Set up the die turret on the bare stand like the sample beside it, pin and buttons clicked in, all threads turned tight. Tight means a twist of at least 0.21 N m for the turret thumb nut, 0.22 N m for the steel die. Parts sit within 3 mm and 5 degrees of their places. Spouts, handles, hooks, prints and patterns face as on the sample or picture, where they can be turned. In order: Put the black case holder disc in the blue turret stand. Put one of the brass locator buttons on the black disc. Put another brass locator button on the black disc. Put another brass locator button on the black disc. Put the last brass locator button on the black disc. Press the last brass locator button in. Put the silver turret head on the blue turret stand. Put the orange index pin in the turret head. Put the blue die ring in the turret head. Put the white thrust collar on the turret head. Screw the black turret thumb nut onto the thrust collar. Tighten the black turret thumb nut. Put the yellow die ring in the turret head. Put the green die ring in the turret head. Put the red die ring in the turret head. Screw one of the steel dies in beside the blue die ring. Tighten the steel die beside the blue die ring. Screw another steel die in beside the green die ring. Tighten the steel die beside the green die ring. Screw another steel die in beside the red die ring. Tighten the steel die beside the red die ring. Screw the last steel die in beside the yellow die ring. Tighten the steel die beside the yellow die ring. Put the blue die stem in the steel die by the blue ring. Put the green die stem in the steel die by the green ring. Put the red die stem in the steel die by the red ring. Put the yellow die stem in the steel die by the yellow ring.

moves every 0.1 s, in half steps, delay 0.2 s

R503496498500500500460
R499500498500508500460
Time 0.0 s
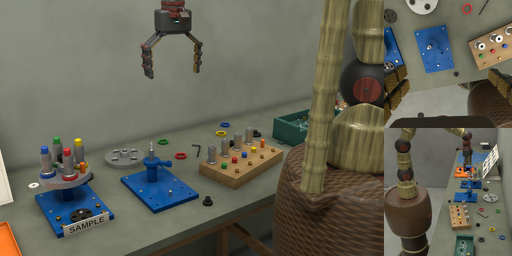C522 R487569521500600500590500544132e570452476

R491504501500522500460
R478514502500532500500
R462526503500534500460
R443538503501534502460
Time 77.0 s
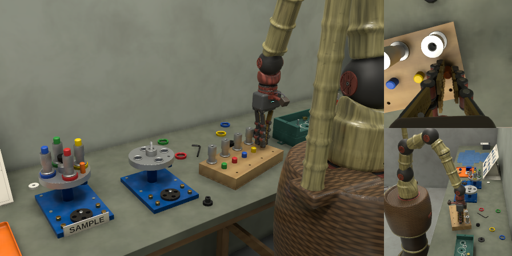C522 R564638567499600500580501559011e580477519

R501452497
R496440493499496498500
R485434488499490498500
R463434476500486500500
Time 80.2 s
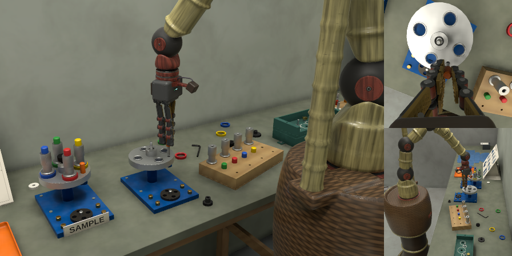C522 R483614514501600500544500590011e548468484

R510506496
R510508496
hold
R505500497
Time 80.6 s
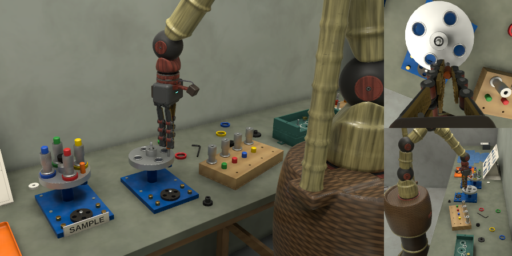C522 R484616514500600500544500590011e548468484

hold
R506498498
hold
hold
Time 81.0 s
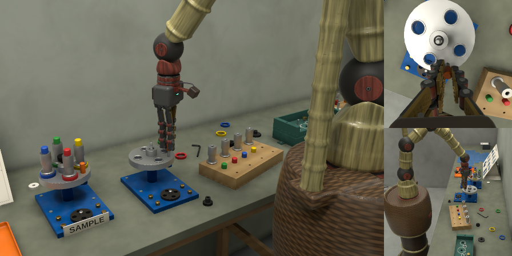C522 R484617514500600500544500590011e548469484

R503506501
R499512503
R503516501
R507520496
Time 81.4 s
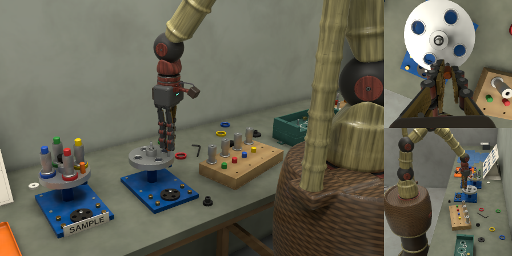C522 R484618514500600500544500590011e547470485

R507522496
R507522496
R507530496
R507534496
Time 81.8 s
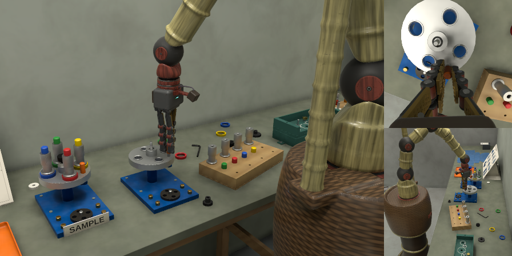C522 R484620514500600500544500590011e545471485

R507528496
hold
hold
R505506497
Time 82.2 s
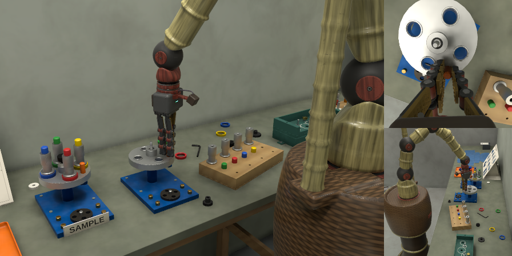C522 R484622514500600500544500590011e544472486

R502498499
R502496499
R502494499
hold
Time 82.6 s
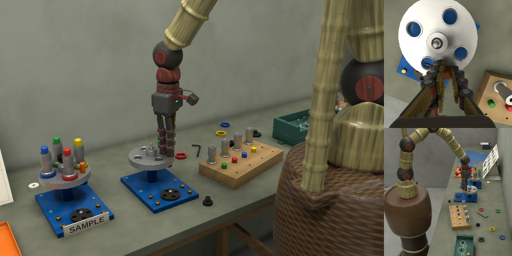C522 R484622514501600500544500590011e544472486

hold
R502494499501500502540
R502494499501500502540
R502494499499500503540
R502494499498500501540
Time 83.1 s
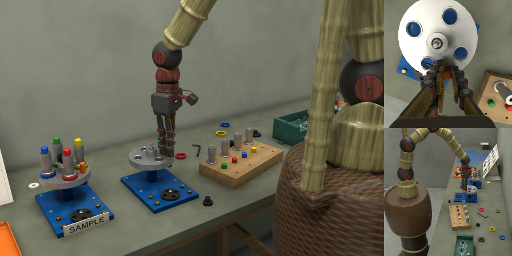C522 R484622514501600500544500590011e544472486

R503496498500500500540
hold
hold
hold
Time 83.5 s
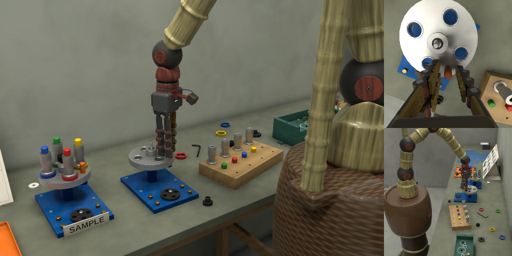C522 R484622514500600500544500590037e544472486

hold
hold
R503490501
R503478501
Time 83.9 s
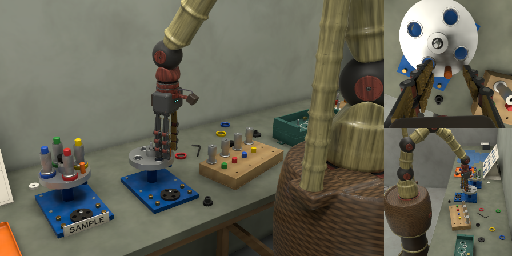C522 R484622514500600500544500590054e544472486

R504460502500502500500
R506444506500504500500
R512438523500508500500
R525444551500512500500
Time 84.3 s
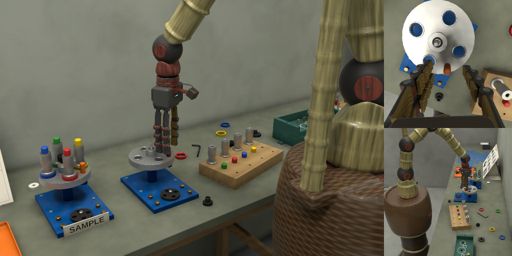C522 R484615515500600500545500589054e548468484

R535460578500514500500
R540476598500514500500
R546490603500512500500
R547500605502510499500
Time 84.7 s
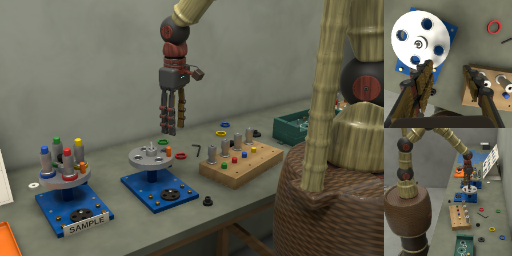C522 R490606530500600499553501585054e555465489

R546504603502508499500
R546508603502508499500
R547508605502508499500
R547508605502508499500
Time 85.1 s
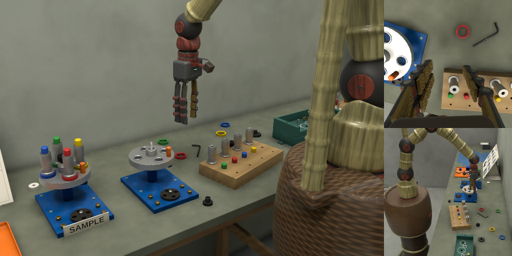C522 R498607549500600499558501581054e556467497

R546510603502506499500
R546510603502506499500
R546510603504506500500
R547508605504508500500
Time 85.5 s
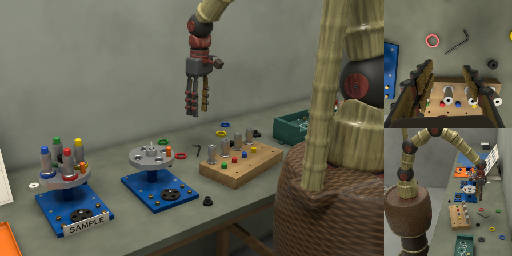C522 R508610575500600498563502578054e559473512

R546510603502508499500
R544510604502508499500
R544510604503508501500
R546508603503506501500
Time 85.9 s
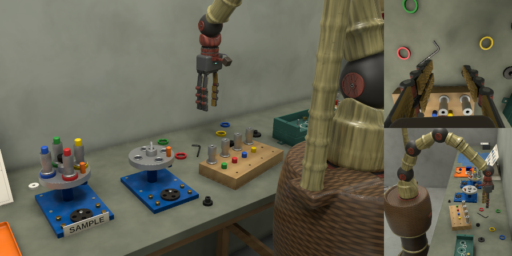C522 R518613597500600499567501574054e561481525

R546508603502508499500
R546508603502508499500
R546510603503510501500
R546510603503512501500
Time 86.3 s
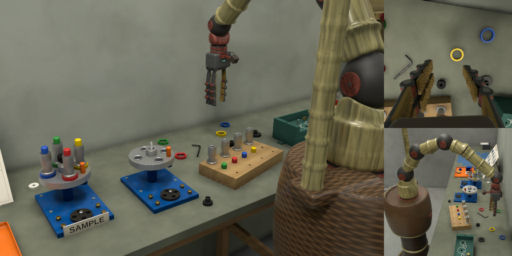C522 R526615617500600499571501571054e564488535

R541518592503512501500
R533530576503512501500
R523550552502512499500
R512570526502510499500
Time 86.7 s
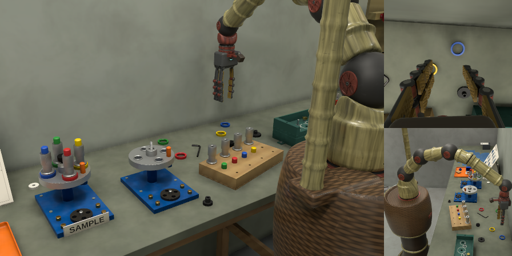C522 R535620640499600499577501564054e568504550

R504586507
R499586498503502501500
R498570497
R500548496
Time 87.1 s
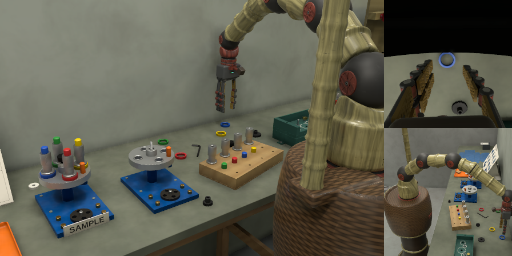C522 R537634644500600499580501560054e568514555

R501524497
hold
R501498497
hold
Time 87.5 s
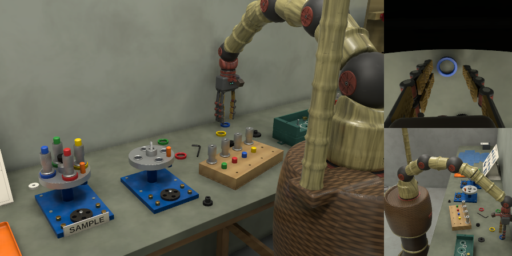C522 R537644644500600499580501560054e567521557

hold
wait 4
R500506496
R500516496
R500522496
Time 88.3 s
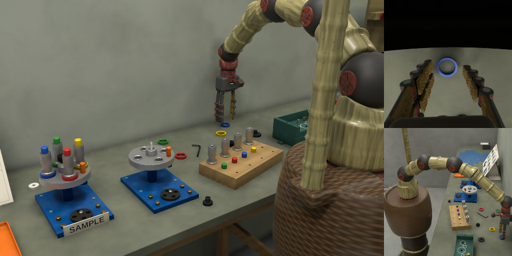C522 R537644644500600500580500560054e567522557

R499518498
R501510497
hold
hold
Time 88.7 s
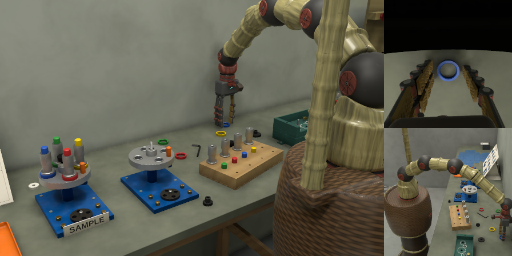C522 R536649643500600499580501560054e566525558

hold
hold
R502498499500500500460
R502498499500500500460
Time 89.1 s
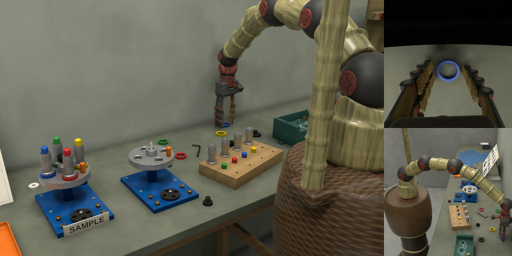C522 R536649643500600500580500560054e567524558

R501496497500500500460
hold
R501496497500500500460
R502496499500500500460
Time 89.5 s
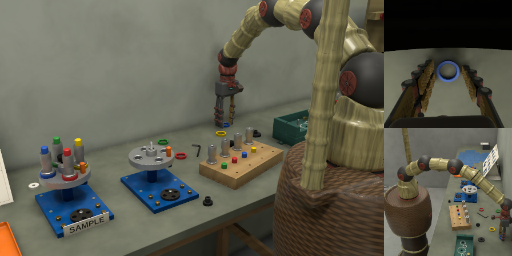C522 R536649643500600499580500560044e566525558

R502496499500500500490
R502498499500500500490
R501498497500500500490
hold
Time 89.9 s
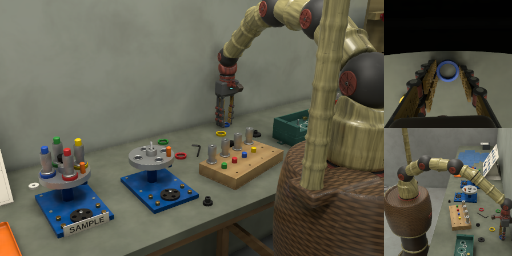C522 R536649643500600499580501560040e566525558

R502490496
R502478496
R502454499
R502428499
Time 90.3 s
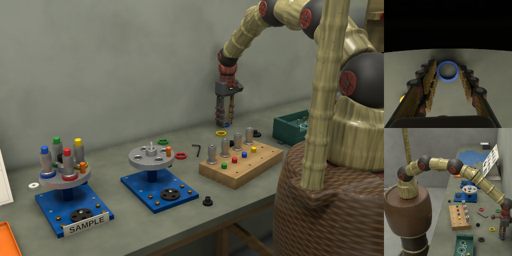C522 R536648643500600499580500560040e566525558

R501402497
R499388491500496500500
R495386482500492500500
R488388470500490500500
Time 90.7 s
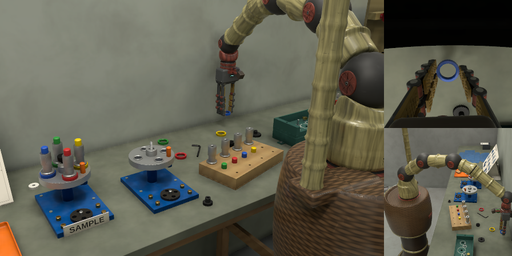C522 R536630643500600500579500561040e568511554

R481402451499488498500
R474422429499486498500
R467450410497486499500
R462474399498486501500
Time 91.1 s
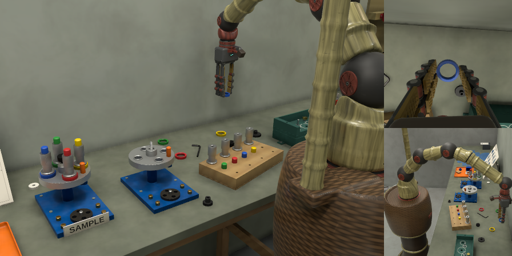C522 R532610633500600501574500568040e568495543

R459500393498486501500
R460516395498486501500
R463526400497486499500
R467526410497484499500
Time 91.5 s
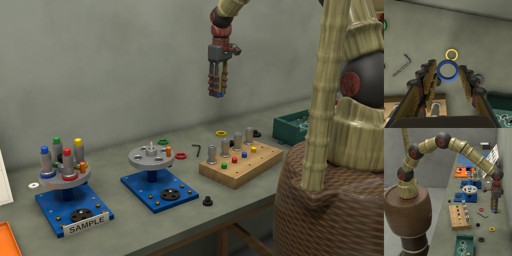C522 R524608612500600501566500575040e565483531

R476522428498484501500
R485512453498486501500
R496506474498490501500
R499500491
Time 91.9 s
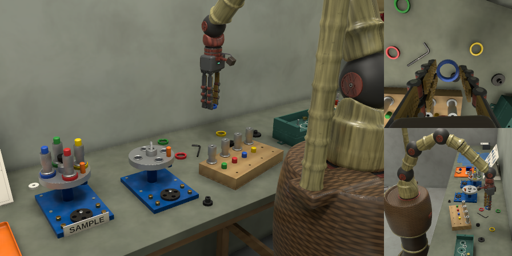C522 R518614596500600500558500582040e561481524

R501498497500498500500
hold
hold
B499504503
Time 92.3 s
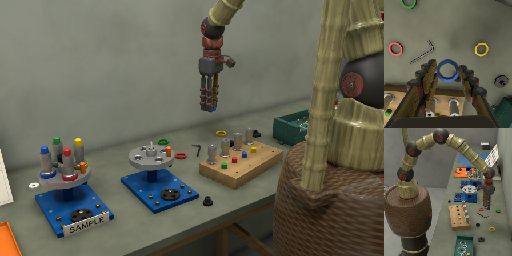C522 R518614595500600500556500583040e561480524

B498514510
B495527520
B493538530
B491546536
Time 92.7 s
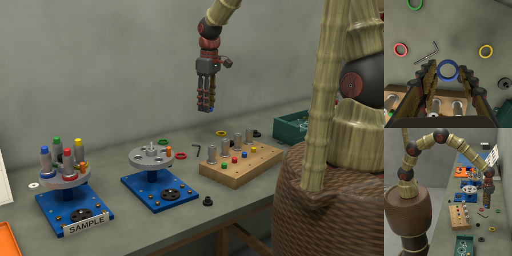C522 R510614590499600499553501585040e554480519

B491548537
R504496500 B492544533
B494534527
B496521517
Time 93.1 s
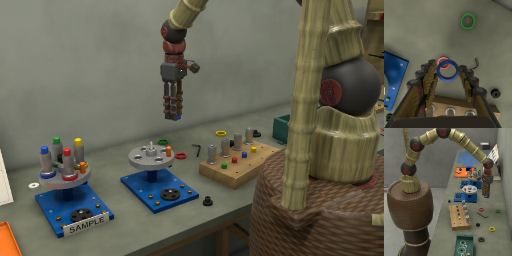C522 R479614566501600500544499590040e532480502

hold
hold
hold
hold
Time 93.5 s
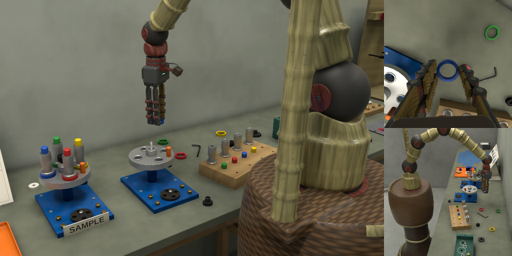C522 R472614561500600500542500591040e527480497

hold
hold
hold
hold
